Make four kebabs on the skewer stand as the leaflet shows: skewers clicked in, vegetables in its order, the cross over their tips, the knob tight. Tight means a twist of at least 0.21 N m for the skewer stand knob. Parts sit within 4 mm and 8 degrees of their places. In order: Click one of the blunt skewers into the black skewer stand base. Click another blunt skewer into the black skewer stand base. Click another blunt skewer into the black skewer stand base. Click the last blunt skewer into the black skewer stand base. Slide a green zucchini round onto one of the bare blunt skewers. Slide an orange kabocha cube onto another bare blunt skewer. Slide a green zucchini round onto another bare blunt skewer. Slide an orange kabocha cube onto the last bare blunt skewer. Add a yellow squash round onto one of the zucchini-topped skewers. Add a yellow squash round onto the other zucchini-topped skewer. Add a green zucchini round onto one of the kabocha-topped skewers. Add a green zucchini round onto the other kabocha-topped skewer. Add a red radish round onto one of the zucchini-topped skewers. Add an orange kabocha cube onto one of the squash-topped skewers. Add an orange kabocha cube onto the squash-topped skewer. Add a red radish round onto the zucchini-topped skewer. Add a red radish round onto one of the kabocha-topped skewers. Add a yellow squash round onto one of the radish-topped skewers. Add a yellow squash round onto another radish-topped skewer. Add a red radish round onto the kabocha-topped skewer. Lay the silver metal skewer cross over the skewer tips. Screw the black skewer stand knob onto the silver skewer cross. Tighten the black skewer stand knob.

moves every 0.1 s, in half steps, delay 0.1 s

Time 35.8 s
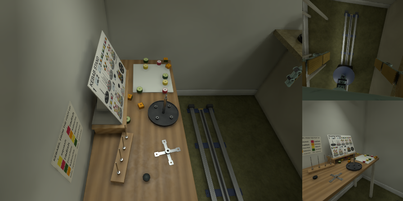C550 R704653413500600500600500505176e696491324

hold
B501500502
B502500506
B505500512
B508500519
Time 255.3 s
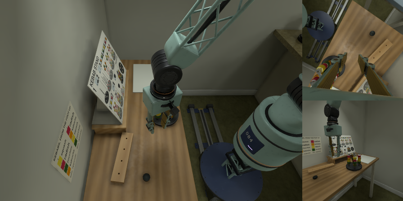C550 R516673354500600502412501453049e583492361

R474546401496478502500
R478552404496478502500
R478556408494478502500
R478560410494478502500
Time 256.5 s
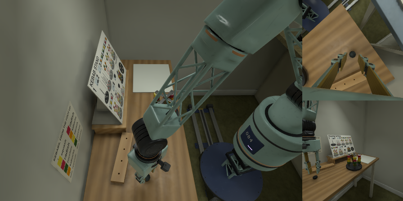C550 R506699314501600501433501426049e563514333

R500514500
R502528500
R502544500
R502552500
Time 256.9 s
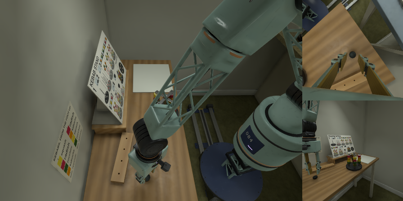C550 R506702314500600500433500426049e561515333

R500546500
R500532500
R500514500
hold
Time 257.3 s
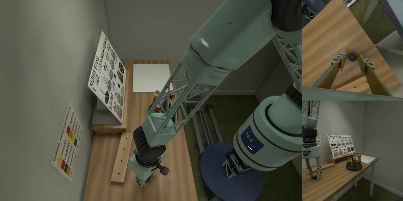C550 R506711314501600500433501426049e556521331

hold
R502500500500500502460
R500500500500500500460
R500500500500500500460
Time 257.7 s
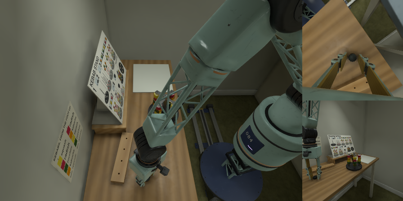C550 R506712314500600500433500426049e556522331

R500500500500500500460
R502500500500500500467
hold
hold
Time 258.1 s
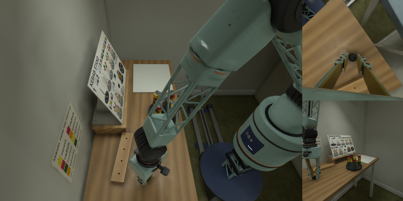C550 R506712314500600500433500426032e556522331

hold
R500486500
R500468502
R504444516500498500500
R507432534500496500500
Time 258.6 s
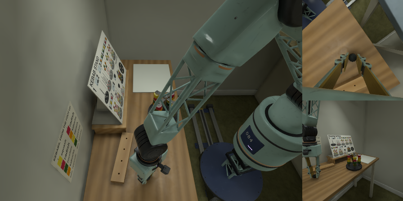C550 R507707314500600500433500426032e558519332

R513424556500494498500
R518424570500492498500
R520430580500492498500
R520432584502494498500
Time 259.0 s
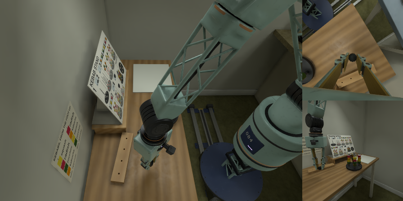C550 R509692326499600499437498422032e567507342

R522438586502494496500
R522440588504492496500
R522442590504492498500
R522444592504494498500
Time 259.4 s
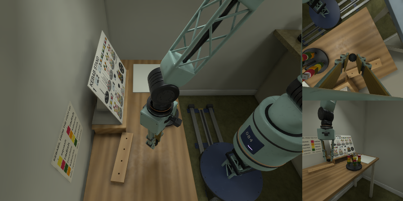C550 R514678345499600498441498419032e578496355

R522448594504494498500
R522452596504494496500
R524454595504494496500
R524458597504492498500
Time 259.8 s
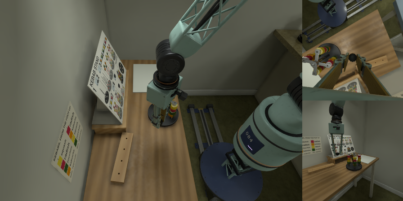C550 R519667364499600498445498417032e588488367

R524462599504492498500
R524468603504494498500
R526476605504494498500
R524488603504494498500
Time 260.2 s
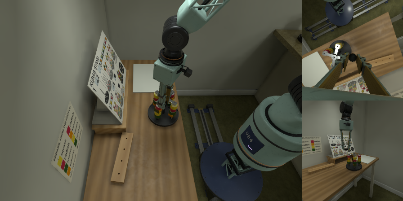C550 R524659385499600498450498414032e598483378

R522504594504494498500
R518522580504494498500
R513528554506496498500
R507524532
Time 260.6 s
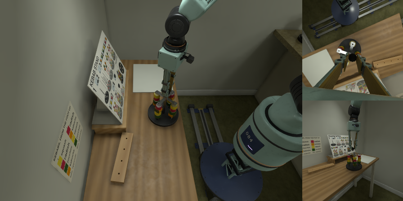C550 R528661404500600497454498411032e600483388

R502514512
R500508502504498500500
hold
hold
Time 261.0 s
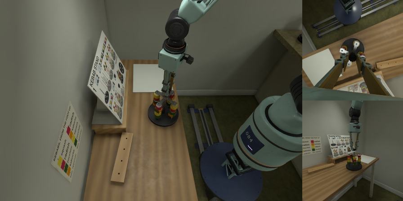C550 R529663406500600500455500411032e598484390

R500506500
R500514500
R500518502
R500518500
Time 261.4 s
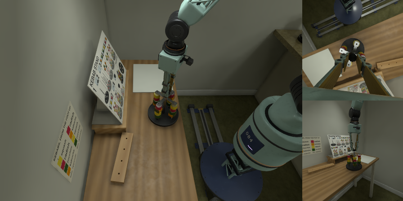C550 R529665406500600500455500411032e596485390

R500514500
R498514500
hold
hold
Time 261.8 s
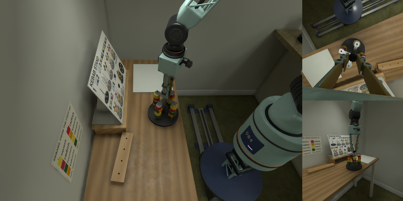C550 R529668406500600500454500411032e594486391

R500504500498534500500
R500504500498570500500
R500504500500584502500
R500504500500584502500
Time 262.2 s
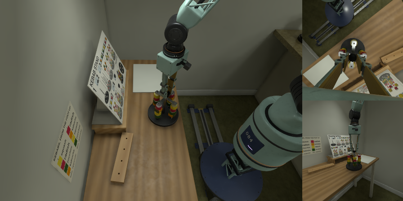C550 R529668406500600500428500430032e594486391

R500504500500584500500
R500504500498584500500
R500504500498584500500
R500504500500584500500
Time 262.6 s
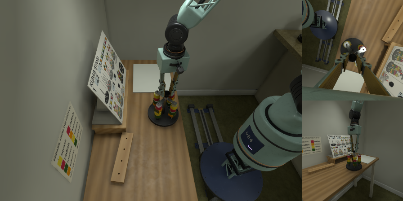C550 R529668406500600500401500484032e594486391

R500504500500584500500
R500504500500584500500
R500504500500584500500
R500504500500586500500
